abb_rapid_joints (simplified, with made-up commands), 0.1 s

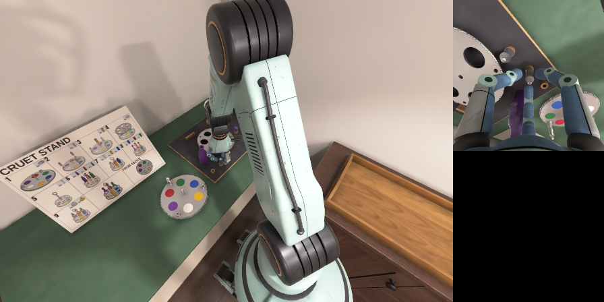R joints 27 25 120 7 28 -140, 350 -190 858, -1 0 -100, -30 95 0, 27, tips 0 -21 147, 19 11 147, -19 11 146. Torso joints 261. Base. Camera 23 152 1504, 41 -47 -78, -76 -65 0
MoveAbsJ [26.7,24.9,120.2,7.5,27.8,-140.3], v10, fine, tool0;
g_MoveTo 27.3;
Set_thumb [0.0,-20.8,146.9];
Set_index [18.7,11.0,146.7];
Set_middle [-19.2,11.4,146.5];
Set_torso [261.2];
Set_base [0.0,0.0,0.0];

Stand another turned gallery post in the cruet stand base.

MoveAbsJ [26.6,26.1,120.3,7.8,26.4,-140.6], v80, fine, tool0;
g_MoveTo 17.4;
Set_thumb [0.0,-14.8,146.9];
Set_index [15.0,8.6,146.8];
Set_middle [-15.3,8.4,146.5];
